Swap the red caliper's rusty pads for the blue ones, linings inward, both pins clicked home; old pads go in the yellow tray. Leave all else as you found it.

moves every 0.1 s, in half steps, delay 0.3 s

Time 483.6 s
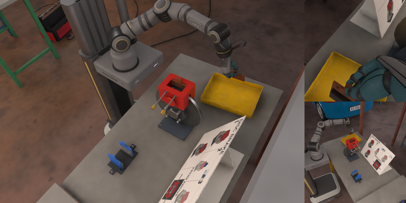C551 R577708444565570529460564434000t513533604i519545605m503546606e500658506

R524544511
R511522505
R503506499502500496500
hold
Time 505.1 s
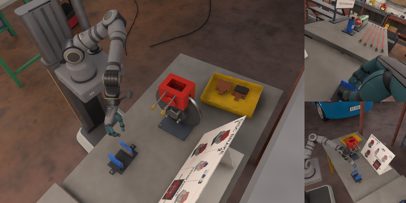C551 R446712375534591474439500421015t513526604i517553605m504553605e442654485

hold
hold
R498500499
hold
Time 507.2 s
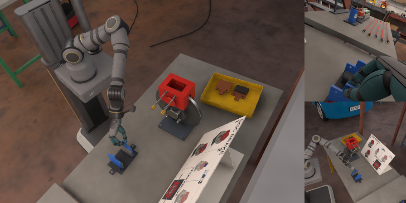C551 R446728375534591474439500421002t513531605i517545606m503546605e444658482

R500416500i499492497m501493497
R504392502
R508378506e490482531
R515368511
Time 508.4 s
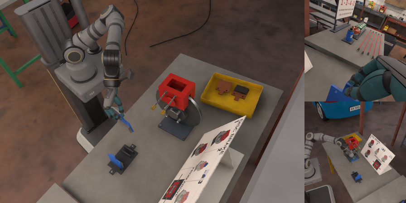C551 R454677381535590473439500421000t513533605i517546605m504545606e439649492

R574394551498500495500
R589418560497498492500
R604440567497498492500
R613468571497498492500
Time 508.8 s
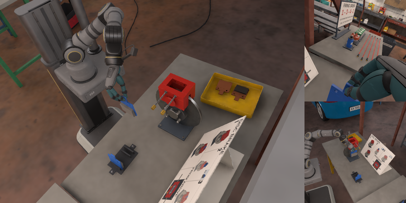C551 R461660386536589473439501421000t513533605i517546605m504545606e437647492

R616488574497500492500e511526514
R618504575498500490500e515530511
R618512575496500489500t502513495m500493496e518536508
R615516572
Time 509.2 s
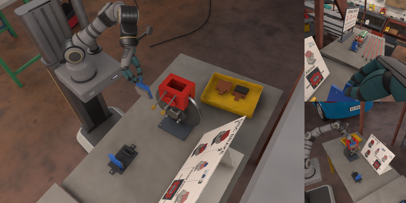C551 R479653398540587471439502421000t513533605i517546605m504545606e438648493

R607516568497498492500
R587512555497498492500
R564510542
R536504523
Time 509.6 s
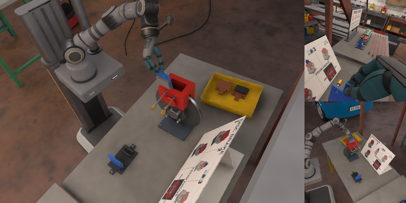C551 R499656411544584469439503421000t513532605i517546605m504544605e441653494

R517500510
hold
hold
hold
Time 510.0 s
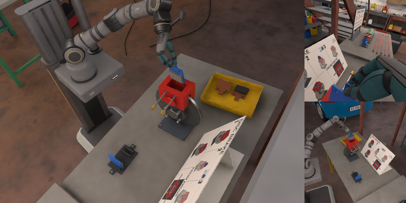C551 R506657415546583469440503420000t514532605i517546605m504544605e441655492

hold
R499500497497496501500
R501502498497492503500
R503504497493488506500
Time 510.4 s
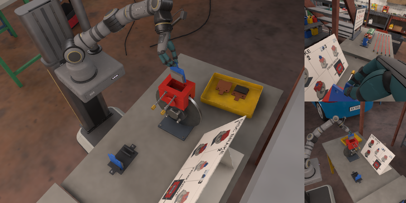C551 R506657415546583469440504420000t514532605i517546605m504544605e441655492

R503504497492486507500
R503504497490486507500
R503506497490486507500
R503508499493488506500
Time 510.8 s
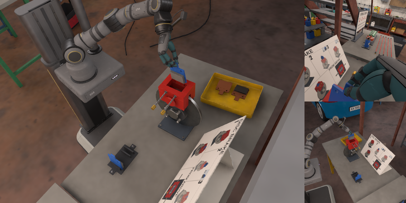C551 R507657415546583469444500417000t514532605i517546605m504544605e441655494

R500514500494492504500
R495514502497494503500
R490512507t500513496i500493497
R488510508500498500500
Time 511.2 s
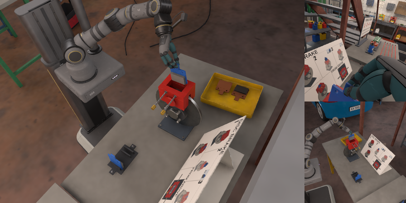C551 R507659415545583468450494414000t514532605i517546605m504544605e441657497

R490510508503500499500
R495514506504500500500
R501516503506500501500
R505516498507500503500
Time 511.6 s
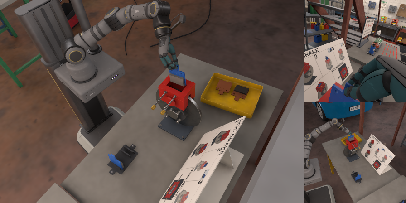C551 R506661416545583468451494413000t513532605i517546605m504544605e441658501

R509514495508500506500
R510514493509500509500
R510516493509500509500
R510524493507500508500
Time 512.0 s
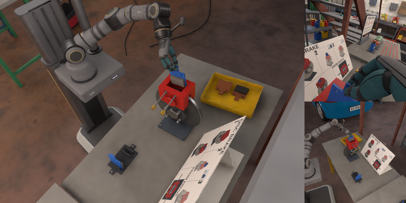C551 R507664417544585471451496413000t513532605i517546605m504544605e441658500

R507532494504500506500
R505542498499498506500
R503548497498500505500
R503548499496500505500e508536517
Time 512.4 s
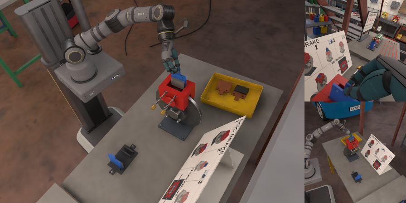C551 R509669416540588475451497413000t513532605i517546605m504544605e442658496

R503546499494500504500t500510496i500495498m500495497e508536517
R500536500t500504499i500498499m500498499
R500522500497500503500t500499500i500501500m500501500
R498510499t500499500i500501500m500502500
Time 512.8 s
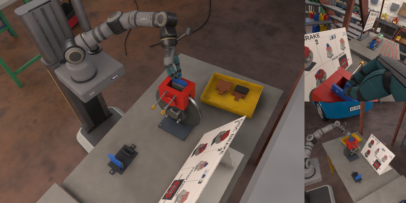C551 R509677416537589473452493413000t513532605i517546605m504544605e443663498

R498504499t500498500i500502500m500502500
Rt500498500i500503500m500503500
Rt500494500i500506500m500506500
Ri500506500m500507500
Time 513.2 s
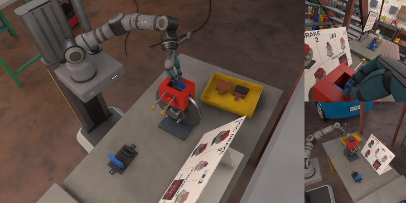C551 R509679416536589472452492413004t513530605i517547605m503546605e444665499

Rt500496499i500504500
hold
R499498497
R499482497
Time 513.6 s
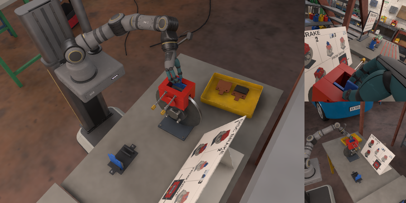C551 R509679416536589472452492413016t513525605i517554605m503553605e444665499

R499464497
R497442497t499500500
R494430495t499501500i500499500
R483432488t500504499i500497499m500499499
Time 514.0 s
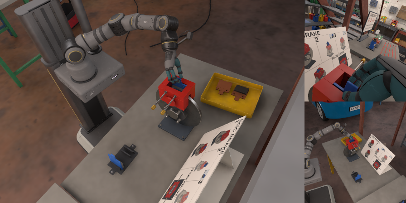C551 R509677416536589472452492413017t513525604i517554605m503553605e444664498

R472440479501502498500t500501500i500499500m500499500
R456460467m500500501
R443478457503504499500m500500501
R424492444504506500500i500501500e492488507
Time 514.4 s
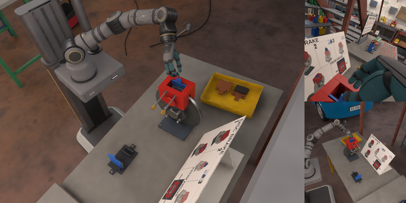C551 R508667415536589472452492413013t513527604i517552605m503553605e443659495

R406500431504506500500e492488507
R393504421504508500500e493488501
R385506415504508500500e492480494
R383506414504508500500e493480486
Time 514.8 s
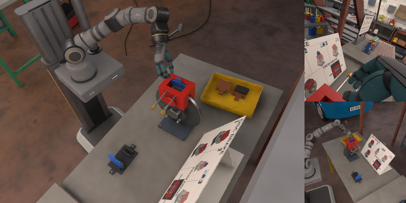C551 R495664405536589473449494414015t513526604i518553605m503553606e441656495

R382506412504508500500
R382508412504510500500
R381510413504510500500
R381516413503510499500
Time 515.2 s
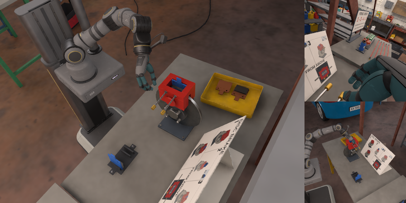C551 R479665393535590473446496416015t513526604i518553605m503553606e440653494

R383524414503508499500
R388542419503508499500e495484452
R394560424e498492451
R408582432502506501500e500500456
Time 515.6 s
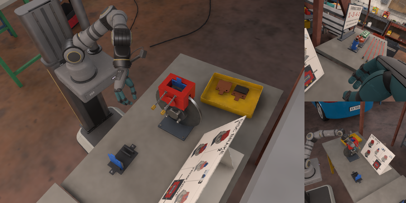C551 R461667379535590474442498419015t513526604i518553605m503553606e439648487

R421600442502504501500e501504459
R435616453e505510465
R448628464
R460636473500502500500
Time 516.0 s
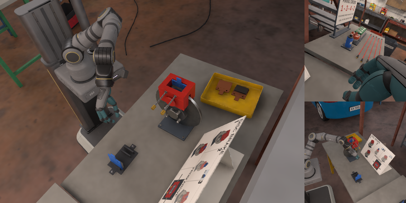C551 R446679368534590474440500420015t513526604i518553605m503553606e439647480

R468638479
R471636481
R474628484
R480608486e503518464
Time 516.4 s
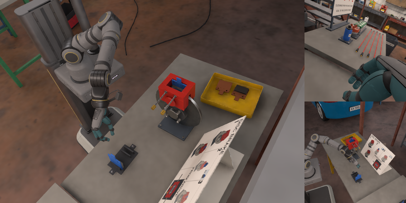C551 R439700362534591474439500421015t513526604i518553605m503553606e440649475

R484582491e502516470
R489550495
hold
hold
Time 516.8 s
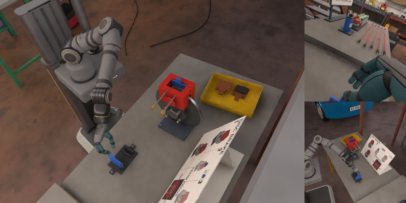C551 R436718360534591474439500421015t513526604i518553605m503553606e440652469

hold
hold
R502514501
R504528502
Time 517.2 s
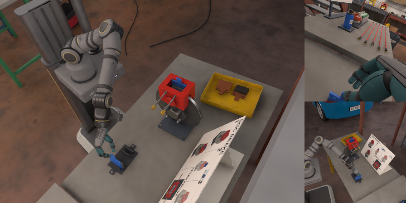C551 R435721360533591474439500421015t513526604i518553605m503553606e440653468

R504536502
R502536501t500502500i500498500m500496499
R500528500t500504500i500496500m500494499
R500520500t500504500i500496500m500494500
Rt500504500i500495500m500495500
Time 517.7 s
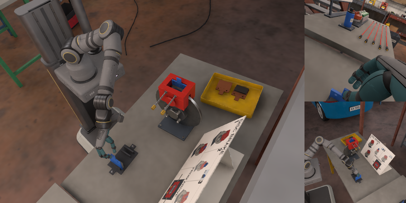C551 R436726360533591474439500421014t513526604i518553605m503552605e440654466

Rt500504500i500495500m500495500
Rt500504500i500495500m500500499
Rt500499500i500495500
Rt500502499i500498499m500498499
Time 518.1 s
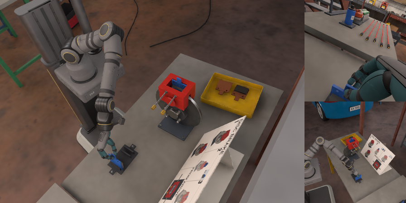C551 R436728360534591474439500421005t513530604i518548605m503547606e440654466

Rt500506498i500497498m500495499
R498498499t501512496i500495497m500494499
R498486499t501513496i499493497
R498468499t501512496
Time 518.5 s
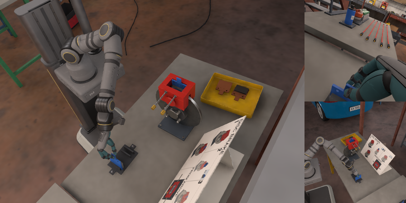C551 R436728360534591474439500421003t513531604i518545605m503546605e440654466

R500440500m501494497
R500416500t502511496
R504390502
R508376506e497482536
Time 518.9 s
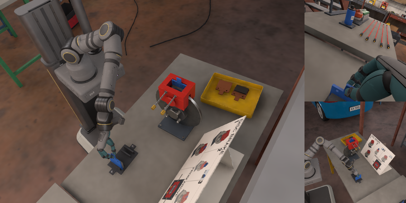C551 R436726360533591474439500421001t512532604i517545605m503546606e440653467

R517366512e497484540
R522362519e497484540
R528358521499500497500e494482537
R527358523
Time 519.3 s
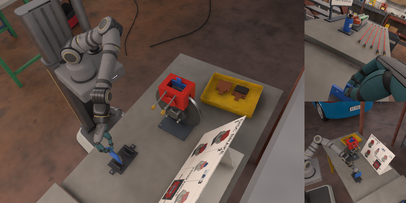C551 R436709361534591474439500421001t513532604i517545605m504545605e440650472

R530358522
R531358523498500499500
R538362528
R545368536496500498500
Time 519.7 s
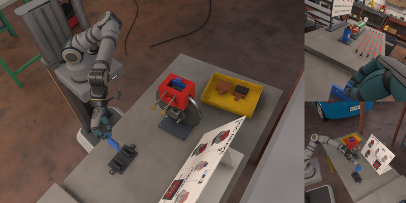C551 R441685365535590474439500421001t513532604i517545605m504545605e438647478

R561380545497500497500
R574394555495500496500
R591418565495500496500e505508528
R602442575495500496500e511518534
